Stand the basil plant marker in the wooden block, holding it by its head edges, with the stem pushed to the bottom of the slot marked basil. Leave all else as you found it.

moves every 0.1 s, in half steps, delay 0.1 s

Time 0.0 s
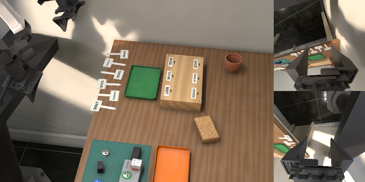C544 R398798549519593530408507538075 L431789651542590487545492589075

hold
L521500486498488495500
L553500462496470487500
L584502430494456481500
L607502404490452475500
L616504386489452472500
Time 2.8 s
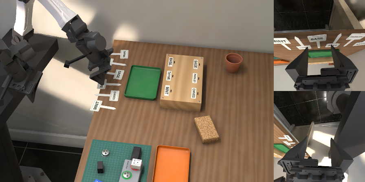C544 R398798549519593530408507538075 L469814591559580496509498600075

L507530490494500499500
L504526493497500501497
L501520494
L500514496497500501497
L501514498
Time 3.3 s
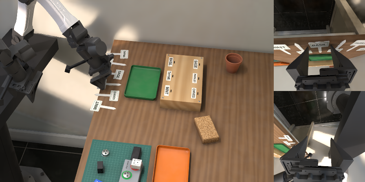C544 R398798549519593530408507538075 L470819590559581495509500600072

L499514497499498502497
hold
L499512497499500502497
L499512497
L498512499499500502497
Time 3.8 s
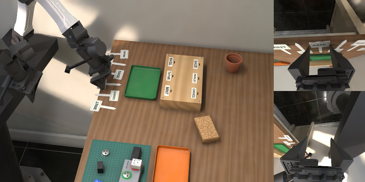C544 R398798549519593530408507538075 L470820590559580495509500600065

hold
L498512499499498502497
hold
L498514499498500504497
hold
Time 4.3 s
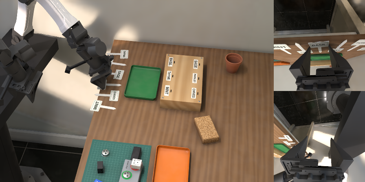C544 R398798549519593530408507538075 L470819590560580495509500600060

L494514499
L490510502499498506500
L489490512503492508500
L493470528504484509500
L508458551504468509500
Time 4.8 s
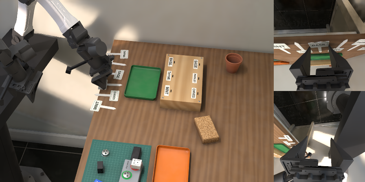C544 R398798549519593530408507538075 L471819590560580495507500600059

L527454576505452507500
L549464603505432507500
L567478621505418507500
L575494632506410510500
L575504636505406512500
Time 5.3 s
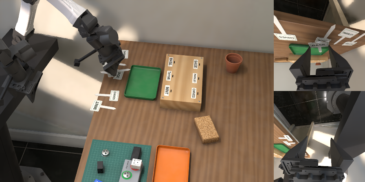C544 R398798549519593530408507538075 L482810603558581513477501597059

L571512639505406512500
L566518636505408512500
L563524628504412509500
L563530615503420508500
L556536593501436503500
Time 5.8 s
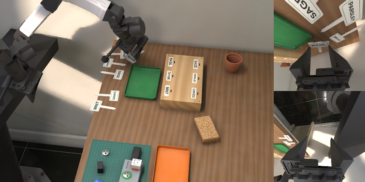C544 R398798549519593530408507538075 L501812626542581540430500572059

L548542569500452500500
L530544542500470500500
L521540520501484498500
L511530510
L502520505502496501516
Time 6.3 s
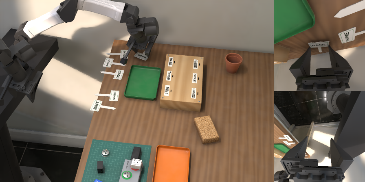C544 R398798549519593530408507538075 L511819637532581548415502553059

hold
L501510503
hold
hold
hold
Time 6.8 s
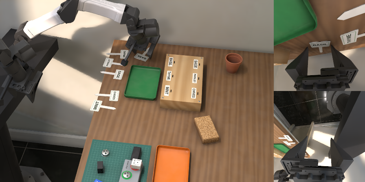C544 R398798549519593530408507538075 L511819637532581549415502552075

hold
L483488503503512513500
L471468504509526522500
L463452506517550538500
L458448508524572550500
L453452512532594561500
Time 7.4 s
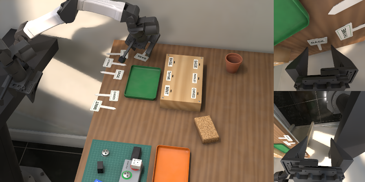C544 R398798549519593530408507538075 L510815637533581549421495561075

L450466515539610573500
L449474517543622580500
L459476520545626581500
L467480521545628581500
L477476520544628578500
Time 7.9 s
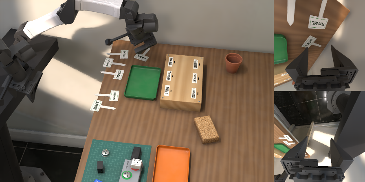C544 R398798549519593530408507538075 L504808639532582548476458587075

L492474516543628575500
L505472512543628571500
L517476506542630568500
L527480500541630565500
L536484491541630565500
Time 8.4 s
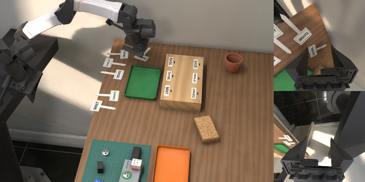C544 R398798549519593530408507538075 L501806641530583547555445563075

L543490486540628563500
L545498478542628564500
L544504471540626563500
L542512465539622560500
L539520463535614556500
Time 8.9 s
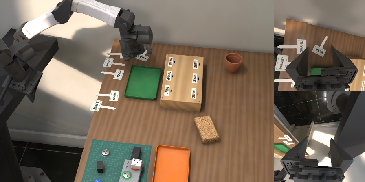C544 R398798549519593530408507538075 L506806638530584545595468496075

L530526466529594546500
L524526470520572535500
L515524479513546522500
L507520486507524513500
hold
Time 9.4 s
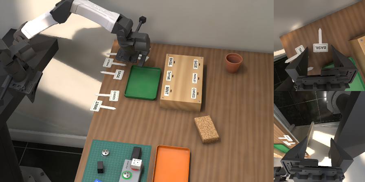C544 R398798549519593530408507538075 L509811634530585544587496450075

hold
hold
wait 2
L504512497498502499500
L504518496
L505524494
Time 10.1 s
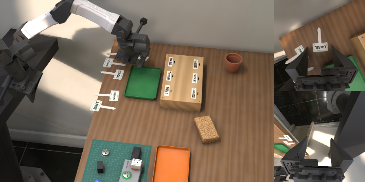C544 R398798549519593530408507538075 L509812634529585544585498448075

L509526491497504496500
L508530493
L506530492
L506528492
L506526492498502499500
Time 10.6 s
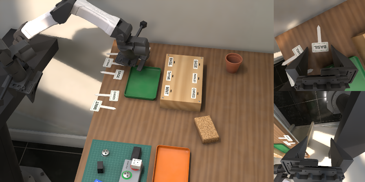C544 R398798549519593530408507538075 L509816633530585544585497448075

L504528493499502502500
L503526495498502504495
L502522496
L502516496499502502495
hold
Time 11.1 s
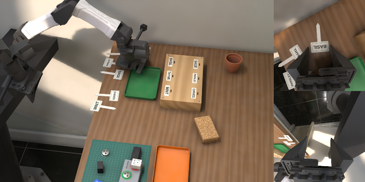C544 R398798549519593530408507538075 L509820633529585545585498447066

L501516494497502501495
hold
L501514494496502503495
hold
hold
